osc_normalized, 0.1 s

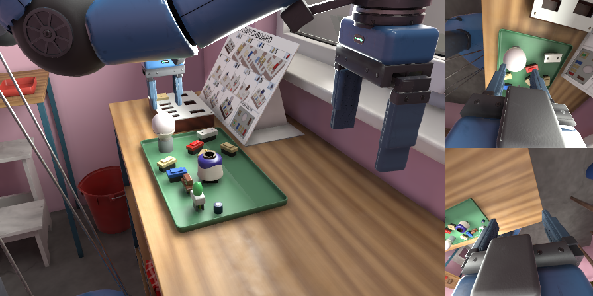R 569 -295 279, 0 0 -100, 0 -100 0, 94. L 352 246 142, -1 2 -100, 97 22 0, 53. Base. Camera 356 -625 457, 14 87 -46, 99 -17 -2

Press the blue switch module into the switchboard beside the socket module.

[0.000, 0.000, 0.000, 0.000, 0.000, 0.000, -1.00, 0.008, -0.166, -0.023, 0.000, 0.000, 0.000, -0.12, 0.000, 0.000, 0.000]
